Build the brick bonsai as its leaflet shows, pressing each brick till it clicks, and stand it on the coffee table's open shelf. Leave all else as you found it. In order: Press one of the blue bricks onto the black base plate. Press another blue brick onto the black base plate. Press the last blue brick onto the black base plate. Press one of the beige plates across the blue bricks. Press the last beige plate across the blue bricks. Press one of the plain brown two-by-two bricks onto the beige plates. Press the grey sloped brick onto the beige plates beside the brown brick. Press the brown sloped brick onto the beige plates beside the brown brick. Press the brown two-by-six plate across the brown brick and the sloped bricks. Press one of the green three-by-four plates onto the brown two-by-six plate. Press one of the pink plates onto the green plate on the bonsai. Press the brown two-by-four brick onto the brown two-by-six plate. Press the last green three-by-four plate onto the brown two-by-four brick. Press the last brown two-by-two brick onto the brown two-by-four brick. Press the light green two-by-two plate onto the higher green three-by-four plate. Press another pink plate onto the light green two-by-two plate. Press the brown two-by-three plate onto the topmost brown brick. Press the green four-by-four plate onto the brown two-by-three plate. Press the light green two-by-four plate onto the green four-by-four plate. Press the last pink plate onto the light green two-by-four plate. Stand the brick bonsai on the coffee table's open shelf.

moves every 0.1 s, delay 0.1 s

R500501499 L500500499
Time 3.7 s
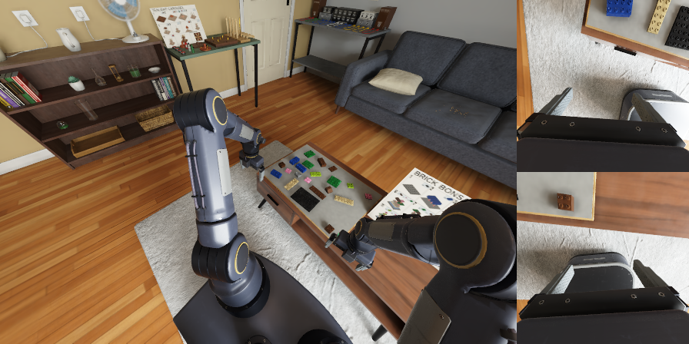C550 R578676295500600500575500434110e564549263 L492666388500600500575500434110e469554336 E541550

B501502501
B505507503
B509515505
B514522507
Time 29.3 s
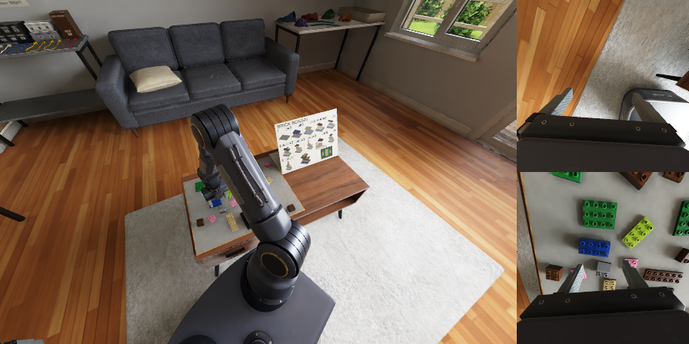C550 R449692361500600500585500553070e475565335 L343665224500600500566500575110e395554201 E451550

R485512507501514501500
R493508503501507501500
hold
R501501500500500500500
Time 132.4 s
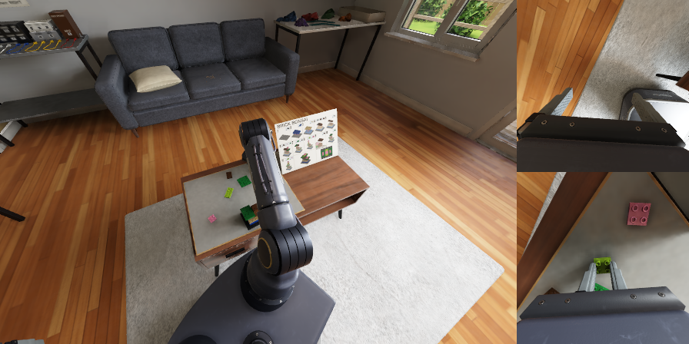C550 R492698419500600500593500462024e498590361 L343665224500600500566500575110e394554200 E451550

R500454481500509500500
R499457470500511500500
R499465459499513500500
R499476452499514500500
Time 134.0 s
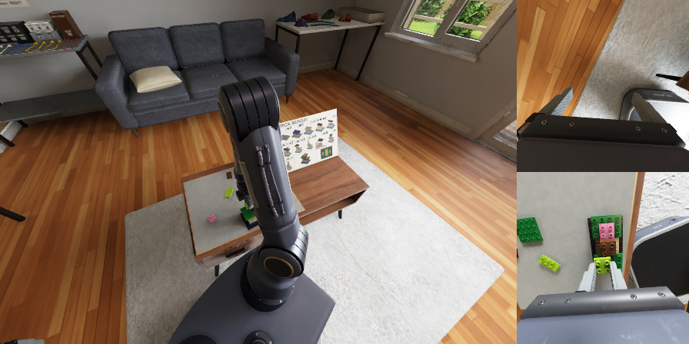C550 R489674345500600500549500413024e496544320 L343665224500600500566500575110e394554201 E451550

R500510495
R500510499
R501508500
R501506500
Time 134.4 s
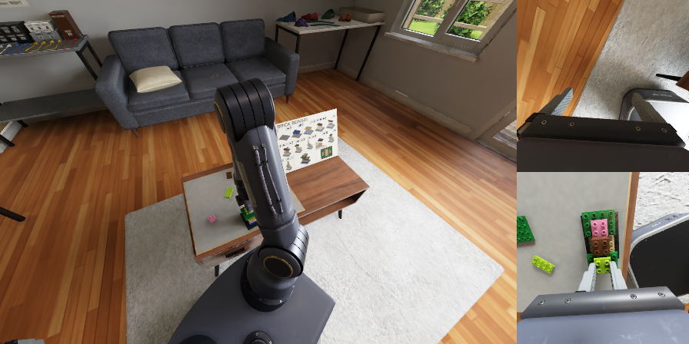C550 R489677342500600500547500412024e494545321 L343665224500600500566500575110e394554201 E451550

R501504501
hold
R500502500
hold
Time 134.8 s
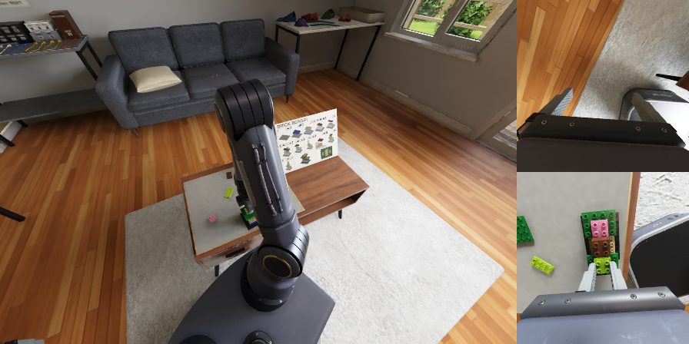C550 R489678342500600500547500412024e494546323 L343665224500600500566500575110e394554201 E451550

hold
R501502500
hold
R501503500
R502504501
R502505501
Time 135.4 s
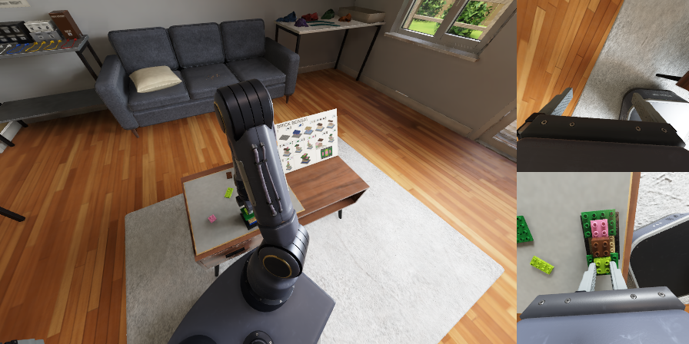C550 R489679342500600500547500412024e494546323 L343665224500600500566500575110e394554201 E451550

hold
R501504500
R501505500
R501505500
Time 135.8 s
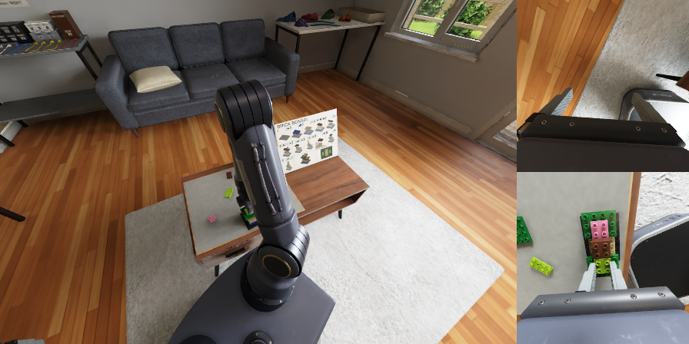C550 R490680342500600500547500412024e494547324 L343665224500600500566500575110e394554201 E451550

R501505500
R501507500
R501508500
R501508500
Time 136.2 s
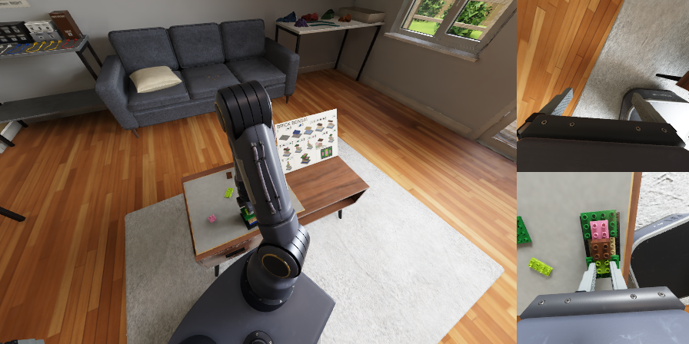C550 R490681342500600500547500412024e493548325 L343666224500600500566500575110e394554201 E451550

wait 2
R501504500
R501502500
hold
R501502500500500500510
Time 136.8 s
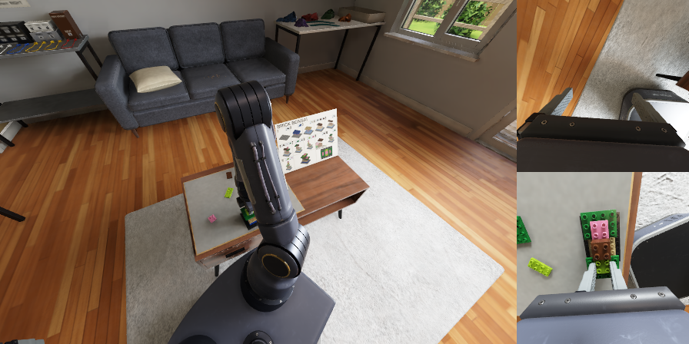C550 R490681342500600500547500412024e493548326 L343665224500600500566500575110e394554201 E451550

hold
hold
hold
hold
hold
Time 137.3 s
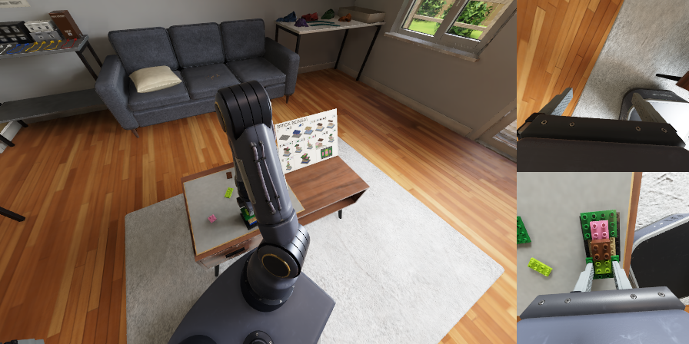C550 R490681342500600500547500412034e493548326 L343665224500600500566500575110e394554201 E451550

R499499500
R494489500500499500500
R486480500500498500504
R467482500500497500500
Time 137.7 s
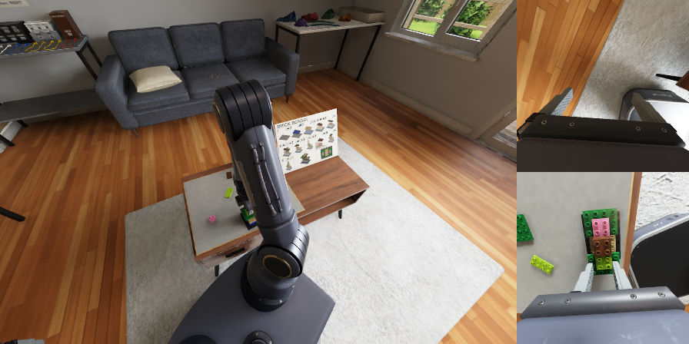C550 R488677342500600500548500412038e493546323 L343665224500600500566500575110e394554201 E451550

R449489501500495500500
R440496501500493500500
R439503500500493501500
R443514500500493501500
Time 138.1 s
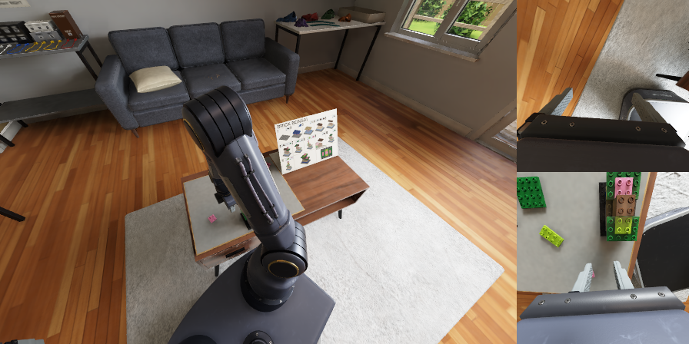C550 R467673343501600500555500417038e484545313 L343665224500600500566500575110e394554201 E451550

R446525500500492501500
R459537501500493500500
R472545501500495501500
R486542501500496501500
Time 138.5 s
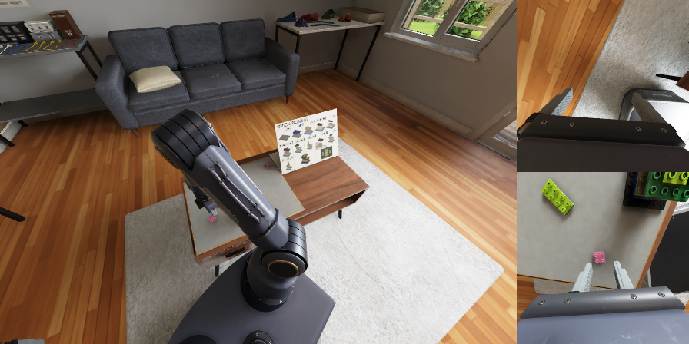C550 R446684343501600500563499423038e467556313 L343665224500600500566500575110e395554201 E451550

R496532500
R500519500500499501500
hold
hold
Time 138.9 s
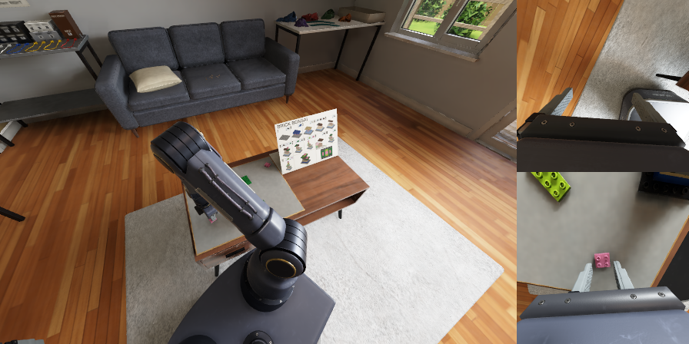C550 R443696343500600500566500425038e460566319 L343665224500600500566500575110e395554201 E451550

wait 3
R501501501
hold
hold
R501502500
hold
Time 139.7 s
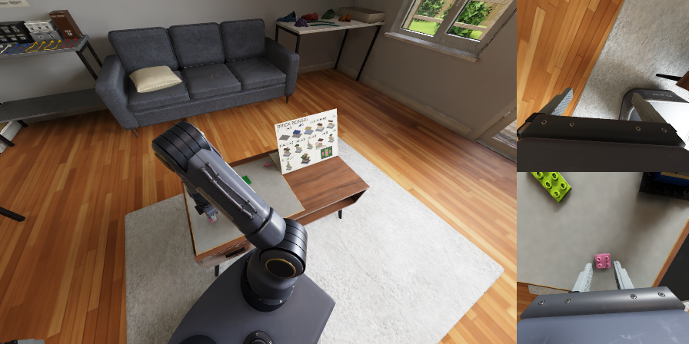C550 R444695343500600500566500425038e460566319 L343665224500600500566500575110e395554201 E451550

R501503500
R500510500
R499517499
R500517499
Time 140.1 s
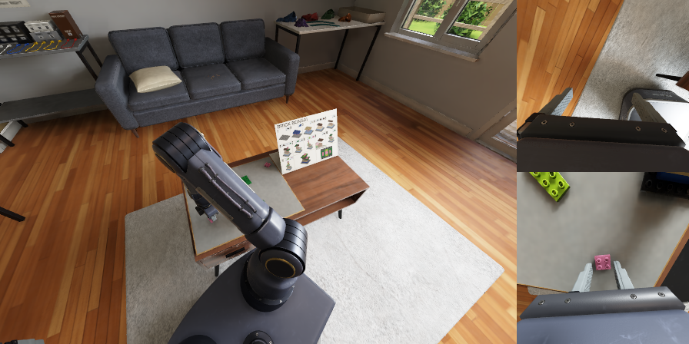C550 R444698343500600500566500425038e459567320 L343665224500600500566500575110e395554201 E451550

R501511500
R501505501
hold
R500501500
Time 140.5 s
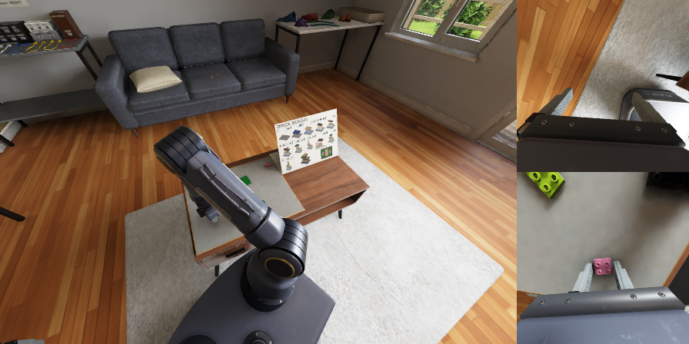C550 R444702343500600500566500425038e458571322 L343665224500600500566500575110e395554201 E451550

R500501500500499500462
hold
hold
hold
hold
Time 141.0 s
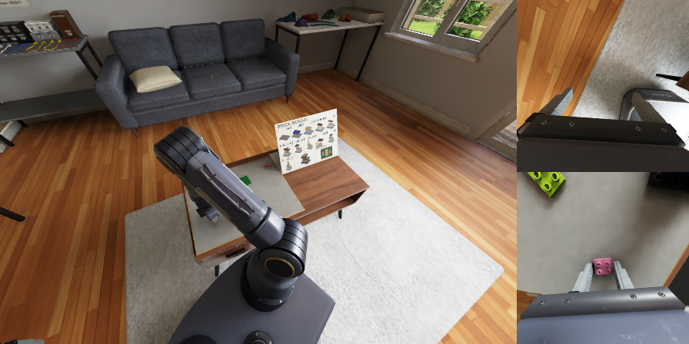C550 R443702343500600500566500425038e457571322 L343665224500600500566500575110e395554201 E451550

hold
hold
hold
R501485500500501500500
R503468500500502500500
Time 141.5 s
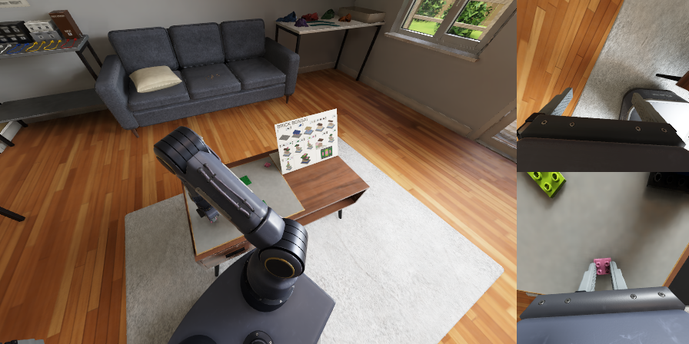C550 R443702343500600500566500425024e457571322 L343665224500600500566500575110e395554201 E451550

R510454499500504500500
R519449499500505500500
R533454499500506500500
R546466500500507500500
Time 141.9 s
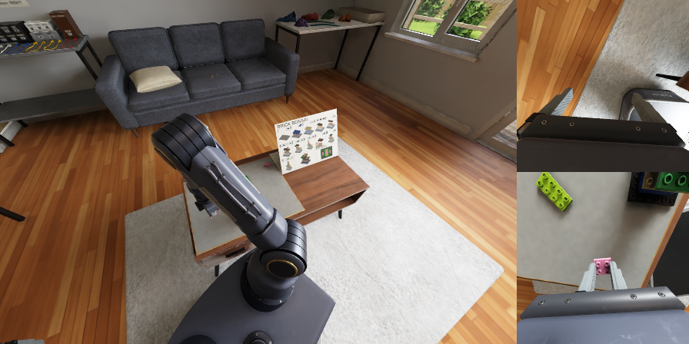C550 R447684343500600500562500422024e467557314 L343665224500600500566500575110e395554201 E451550

R555481500500508500500
R561492499500508499500
R561500499499507499500
R556504499499506499500
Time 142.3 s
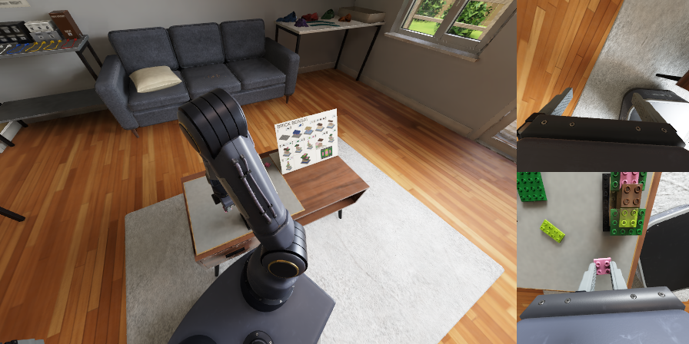C550 R469673343499600501553501415024e483545313 L343665224500600500566500575110e394554201 E451550

R544506500500504500500
R530508499501502500500
R518509500500501499500
R506509500
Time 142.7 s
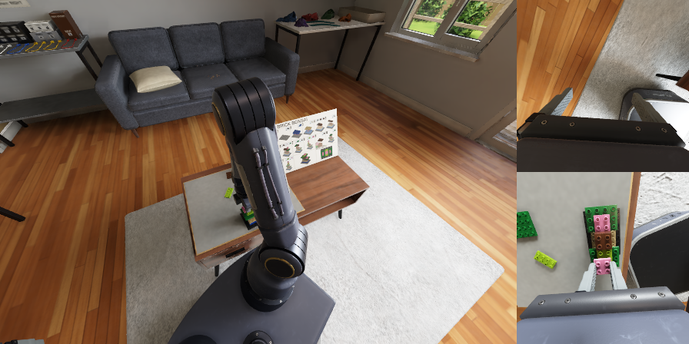C550 R488675342499600500548501412024e495544319 L343665224500600500566500575110e394554201 E451550

R501508500
R500506500
hold
hold
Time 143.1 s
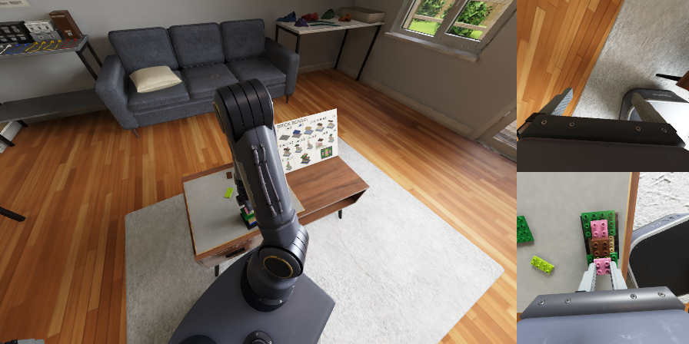C550 R490678342500600500548500412024e494545322 L343665224500600500566500575110e394554201 E451550

hold
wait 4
R501503501
R502504501
R502504501
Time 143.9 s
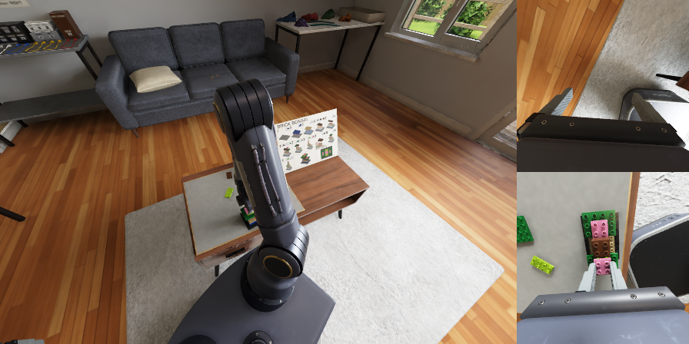C550 R490678342500600500548500412024e494546322 L343665224500600500566500575110e394554201 E451550

R502504501
R501505500
R500505500
R500505500
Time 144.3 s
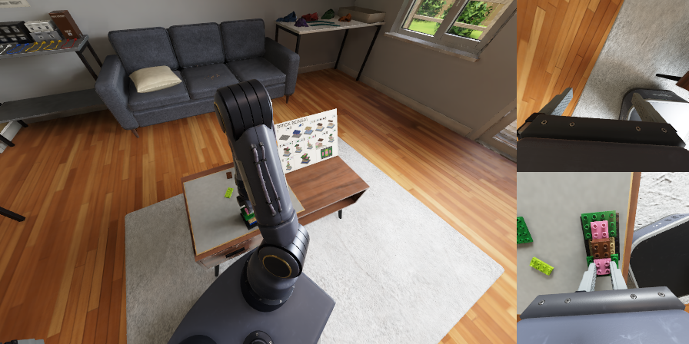C550 R490679343500600500548500412024e494546324 L343665224500600500566500575110e394554201 E451550

R500507500
R501508500
R501508500
R501507500
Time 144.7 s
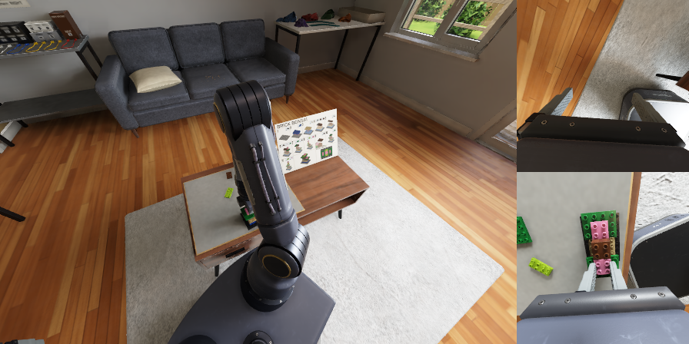C550 R490680343500600500548500412024e493547325 L343666224500600500566500575110e394554201 E451550

hold
hold
R501505500
R501503500
hold
R501503500500500501510
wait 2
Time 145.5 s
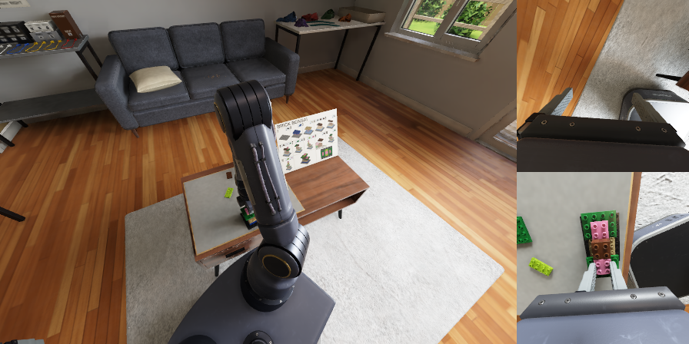C550 R490680343500600500548500412024e494547325 L343665224500600500566500575110e394554201 E451550

hold
R500501501
R499489502500499500500
R497478506500497500500
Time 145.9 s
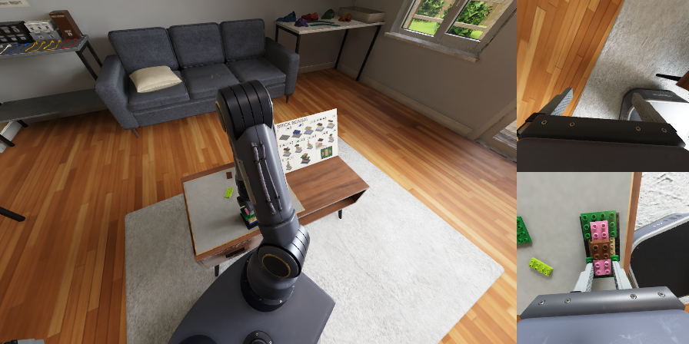C550 R490679343500600500548500412034e494546323 L343665224500600500566500575110e394554201 E451550

R490478521501491500500e510487480
R483485537500486500504
R479491545500482500500
R479496545500479500500
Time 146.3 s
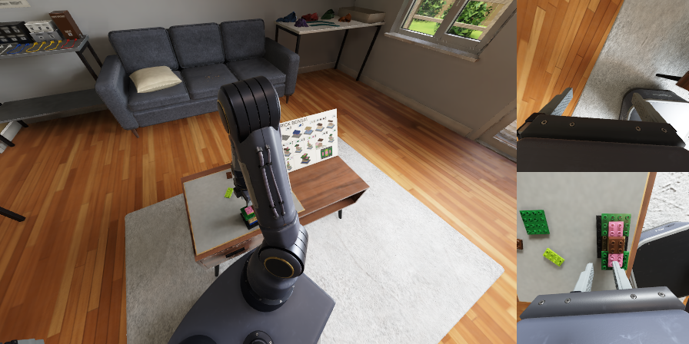C550 R486671351500600500558500419034e496544320 L343665224500600500566500575110e394554201 E451550

R479498545500477500500
R479500545500476500500
R479501543501476500500
R480502542501476500500
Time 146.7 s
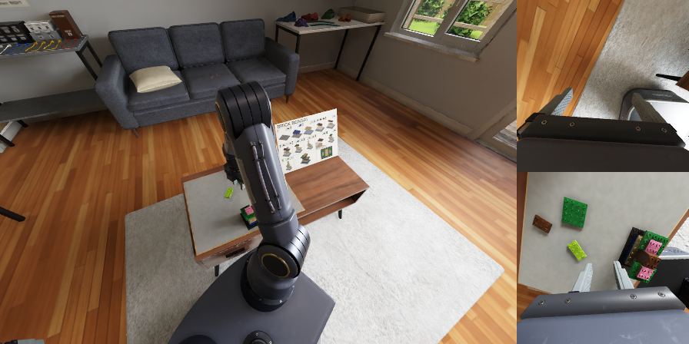C550 R476669371500600499582499442038e493549328 L343665224500600500566500575110e394554201 E451550

R479503543501475501500
R480505543500475501500
R480510542500476500500
R480515541501476500500
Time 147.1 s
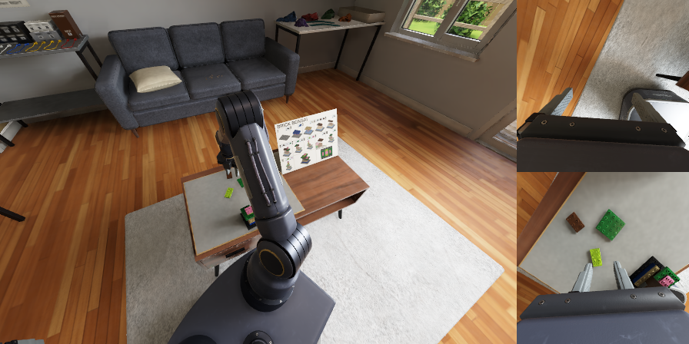C550 R467670389500600500597500476038e490559338 L343665224500600500566500575110e394554201 E451550

R481524539501477501500
R485531534500480501500
R489538524500483500500
R493542515501485500500
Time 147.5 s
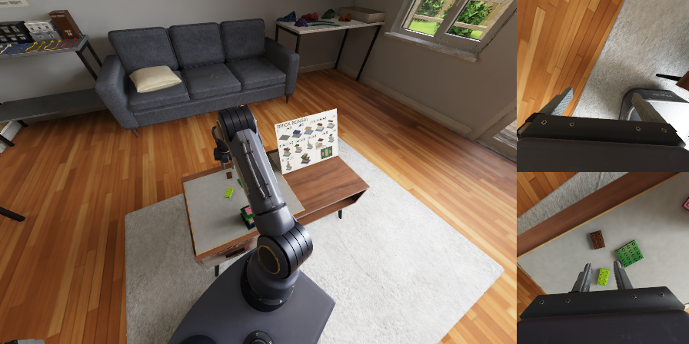C550 R460679406500600499600500509038e486575350 L343665224500600500566500575110e394554200 E451550

R496536507501491501500
R499527502501497501500
R500516500
hold
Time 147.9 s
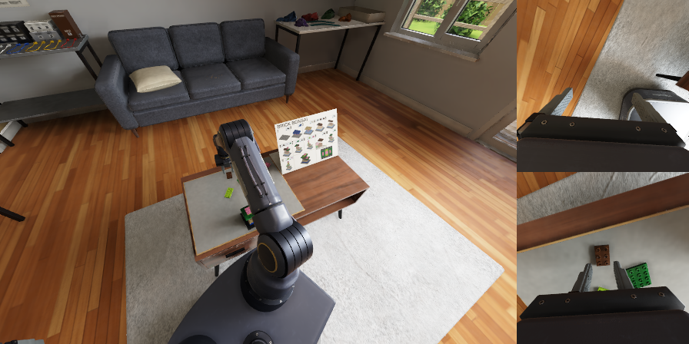C550 R457694410500600500597500524038e484588355 L343665224500600500566500575110e394554200 E451550

hold
R501500499500500500500
hold
hold
R500500500
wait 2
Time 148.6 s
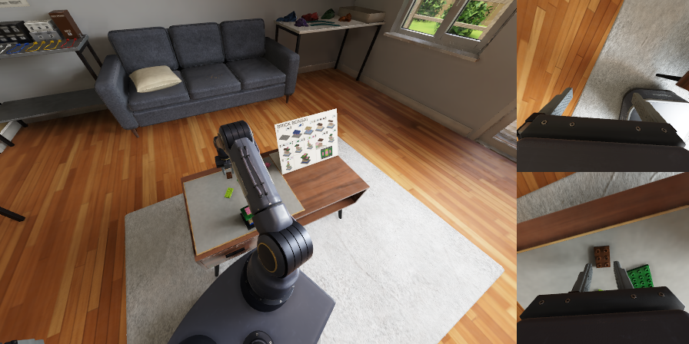C550 R457696410500600500597500524038e483588355 L343665224500600500566500575110e394554200 E451550

hold
R501509500
R501518500
R501518499
R500510500
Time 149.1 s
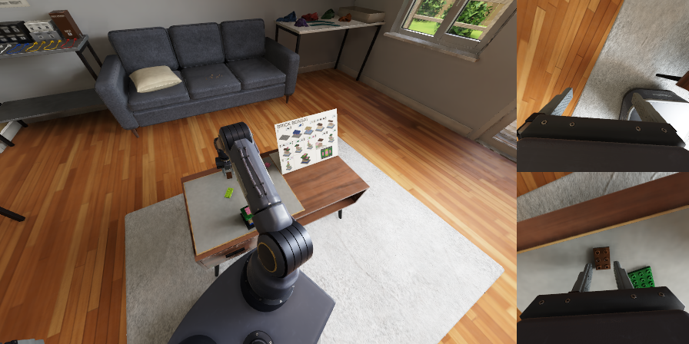C550 R458699410500600500597500524038e483591356 L343665224500600500566500575110e394554200 E451550

R500505500
R500502500
hold
R500500500500500500462
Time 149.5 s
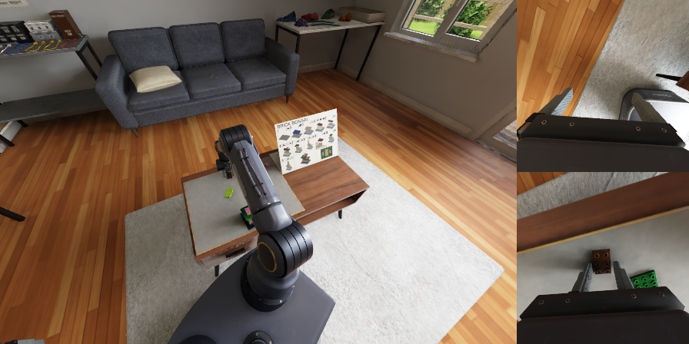C550 R458702410500600500597500524038e483593357 L343665224500600500566500575110e394554200 E451550

hold
hold
hold
hold
hold
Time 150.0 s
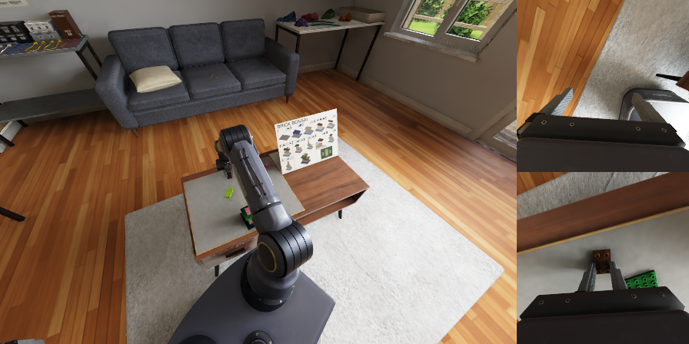C550 R458702410500600500597500524024e483593357 L343665224500600500566500575110e394554200 E451550

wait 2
R501486499500502500500
R502469497500505500500
R505457492500511500500
R509454485500517500500
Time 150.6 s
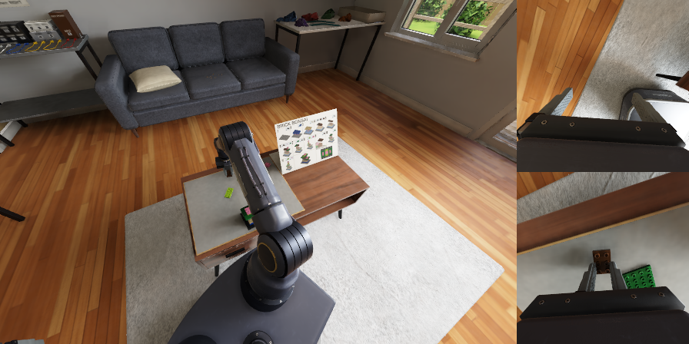C550 R458695409500600500598500520024e483588355 L343665224500600500566500575110e394554200 E451550

R515455476500521500500
R521463467500523500500
R525474461499525500500
R526484458499526500500
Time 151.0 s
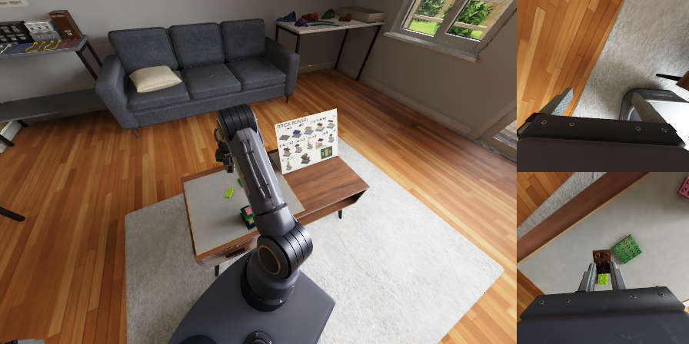C550 R464677400500600501600500491024e487568345 L343665224500600500566500575110e394554200 E451550

R527491457499526500500
R528496457500526500500
R528499456500527500500
R529501454499526500500
